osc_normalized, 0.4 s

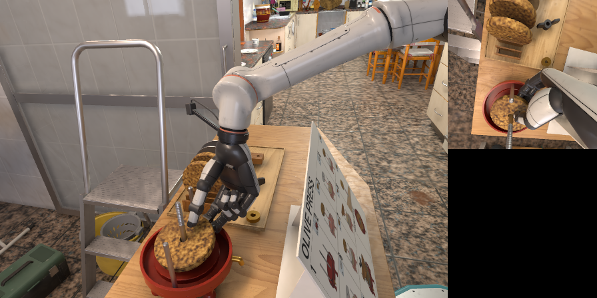R 757 359 111, 26 75 -61, -19 -58 -79, 29, tips 21 41 177, 33 92 178, 9 92 178, -14 55 91, -31 56 82. Base. Camera 481 781 555, 39 -79 -47, -91 -40 -7

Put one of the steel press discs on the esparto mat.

[-0.038, -0.123, 0.000, -0.012, 0.001, -0.008, 0.57, 0.000, 0.000, 0.000, 0.000, 0.000, 0.000, 0.000, 0.000, 0.000, 0.001, 0.007, 0.014, -0.002, -0.006, 0.005, 0.000, 0.000, 0.000]
